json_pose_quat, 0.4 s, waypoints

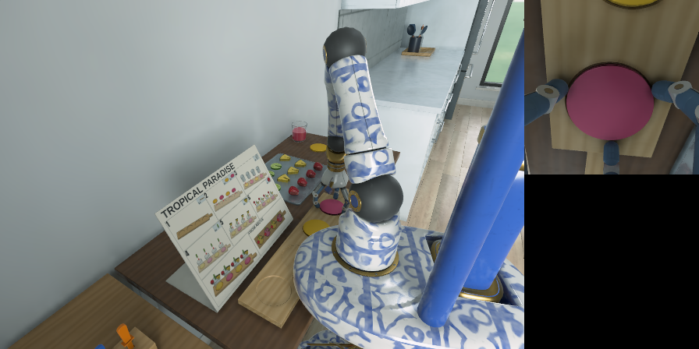R 140 -322 33, 0 0 -100, 74 -67 0, 89, tips 0 -56 147, 45 26 147, -42 24 147. Base. Camera 164 572 691, 22 -83 -52, -97 -23 -4
{"arm": {"position": [0.140, -0.322, 0.033], "rotation": [0.000, 0.914, 0.406, -0.002], "gripper": 0.089, "thumb": [0.000, -0.056, 0.147], "index": [0.045, 0.026, 0.147], "middle": [-0.042, 0.024, 0.147]}, "base": [0.000, 0.000, 0.000]}

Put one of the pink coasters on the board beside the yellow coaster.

{"arm": {"position": [0.140, -0.322, 0.038], "gripper": 0.104, "thumb": [0.000, -0.058, 0.147], "index": [0.052, 0.030, 0.147], "middle": [-0.053, 0.031, 0.146]}}
